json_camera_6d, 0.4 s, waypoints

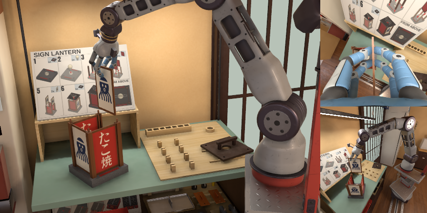R -228 -138 1523, -28 72 64, 75 -25 61, 0, tips 18 -8 146, 18 7 146, -18 7 146, -18 -7 147. Base. Camera 1621, -3 -93 -36
{"arm": {"position": [-0.228, -0.138, 1.523], "rotation": [-0.604, -0.646, 0.468, 0.747, -0.254, 0.614], "gripper": 0.000, "thumb": [0.018, -0.008, 0.146], "index": [0.018, 0.007, 0.146], "middle": [-0.018, 0.007, 0.146], "ring": [-0.018, -0.007, 0.147]}, "base": [0.000, 0.000, 0.000]}

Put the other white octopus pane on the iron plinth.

{"arm": {"position": [-0.223, 0.004, 1.577], "rotation": [-0.609, -0.644, 0.462, 0.741, -0.256, 0.620], "gripper": 0.001, "thumb": [0.018, 0.007, 0.139], "index": [0.018, -0.015, 0.135], "middle": [-0.018, -0.016, 0.134], "ring": [-0.018, 0.016, 0.134]}, "base": [0.000, 0.000, 0.000]}
